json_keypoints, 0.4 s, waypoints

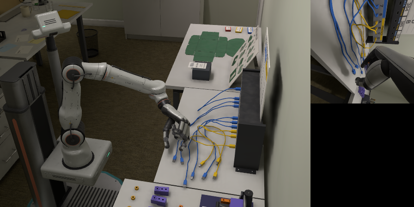R 587 -8 54, -3 -76 -65, 100 -3 0, 27, tips 21 33 177, 22 100 178, 9 62 105, -14 57 94, -30 55 85. Base. Camera 846 -1270 1144, -22 81 -55, 97 24 -3
{"arm": {"points": [590.8, 83.1, 131.2, 564.1, -7.6, 53.7, 610.8, -9.2, 53.6], "thumb": [20.9, 32.7, 176.7], "index": [21.7, 99.7, 177.8], "middle": [9.3, 61.8, 105.0], "ring": [-13.8, 57.1, 93.9], "little": [-30.0, 55.4, 84.6]}, "base": [0.0, 0.0, 0.000]}

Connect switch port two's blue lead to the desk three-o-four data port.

{"arm": {"points": [594.6, 72.4, 122.8, 572.9, -18.5, 45.3, 609.6, -19.8, 45.1], "thumb": [21.3, 40.5, 176.8], "index": [21.7, 90.4, 177.8], "middle": [9.2, 61.7, 105.0], "ring": [-13.8, 57.1, 94.0], "little": [-29.7, 55.4, 84.6]}, "base": [0.1, 0.0, 0.000]}
